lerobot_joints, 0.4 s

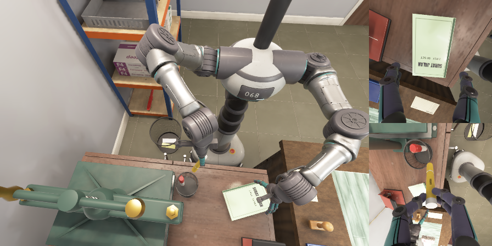R joints 145 36 38 101 131 64 33, 357 -169 196, 13 12 -98, -98 -9 -15, 8, tips 0 -10 95, 8 7 96, -8 10 98. L joints 97 13 74 63 105 74 -113, 433 48 74, 5 -11 -99, -94 -34 -1, 83, tips 0 50 96, 8 -49 97, -8 -49 97. Torso joints 301. Camera 504 -200 700, -46 -6 -89, -10 99 -1
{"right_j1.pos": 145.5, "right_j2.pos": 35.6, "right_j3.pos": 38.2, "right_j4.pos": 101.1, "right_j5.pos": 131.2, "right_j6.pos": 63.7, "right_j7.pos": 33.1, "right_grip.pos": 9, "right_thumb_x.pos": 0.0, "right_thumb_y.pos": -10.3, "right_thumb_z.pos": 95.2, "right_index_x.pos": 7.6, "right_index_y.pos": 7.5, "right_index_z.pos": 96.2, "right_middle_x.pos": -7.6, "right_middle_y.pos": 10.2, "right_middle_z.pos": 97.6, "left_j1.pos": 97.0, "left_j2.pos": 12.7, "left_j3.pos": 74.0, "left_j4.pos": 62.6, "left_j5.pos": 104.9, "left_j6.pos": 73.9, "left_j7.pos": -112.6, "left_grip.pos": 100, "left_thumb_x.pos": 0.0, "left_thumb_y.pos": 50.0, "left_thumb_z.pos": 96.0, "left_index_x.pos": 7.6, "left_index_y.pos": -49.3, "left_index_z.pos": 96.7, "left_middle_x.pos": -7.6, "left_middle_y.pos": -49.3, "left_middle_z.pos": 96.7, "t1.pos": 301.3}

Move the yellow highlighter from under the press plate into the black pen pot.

{"right_j1.pos": 137.3, "right_j2.pos": 37.2, "right_j3.pos": 40.4, "right_j4.pos": 87.1, "right_j5.pos": 136.2, "right_j6.pos": 60.7, "right_j7.pos": 31.8, "right_grip.pos": 0, "right_thumb_x.pos": 0.0, "right_thumb_y.pos": 2.0, "right_thumb_z.pos": 89.9, "right_index_x.pos": 7.6, "right_index_y.pos": -1.3, "right_index_z.pos": 92.4, "right_middle_x.pos": -7.6, "right_middle_y.pos": -1.9, "right_middle_z.pos": 92.6, "left_j1.pos": 97.1, "left_j2.pos": 12.7, "left_j3.pos": 74.0, "left_j4.pos": 62.7, "left_j5.pos": 104.9, "left_j6.pos": 73.9, "left_j7.pos": -112.5, "left_grip.pos": 100, "left_thumb_x.pos": 0.0, "left_thumb_y.pos": 50.0, "left_thumb_z.pos": 96.0, "left_index_x.pos": 7.6, "left_index_y.pos": -49.3, "left_index_z.pos": 96.7, "left_middle_x.pos": -7.6, "left_middle_y.pos": -49.3, "left_middle_z.pos": 96.7, "t1.pos": 301.3}
